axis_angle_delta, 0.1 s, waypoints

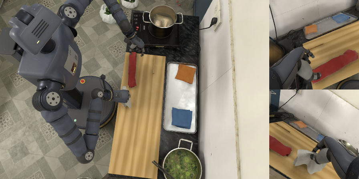R 406 -82 882, 26 18 -95, 96 6 27, 0, tips 14 37 125, 16 52 126, 6 45 63, -10 43 56, -22 41 51. L 439 227 848, -13 -34 -93, -99 1 13, 39, tips 15 -10 124, 15 -84 125, 6 -44 74, -10 -40 66, -21 -39 60. Base. Camera 473 -404 2007, -2 31 -95, 100 9 1

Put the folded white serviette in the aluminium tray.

right position: 0.9 0.0 0.7; rotation: 0.01 1.00 -0.01 3.0; gripper: 0.0; thumb: 0.2 1.1 -0.4; index: 0.2 -1.1 -0.4; middle: 0.0 -0.1 0.1; ring: 0.0 -0.1 0.1; little: 0.1 -0.2 0.2
left position: 0.0 0.0 0.0; rotation: 0.30 -0.94 0.15 0.5; gripper: 3.9; thumb: 0.0 -0.1 0.0; index: 0.0 0.0 0.0; middle: 0.0 0.0 0.0; ring: 0.0 0.0 -0.1; little: 0.0 0.0 0.0
base: 0.0 0.0 0.0
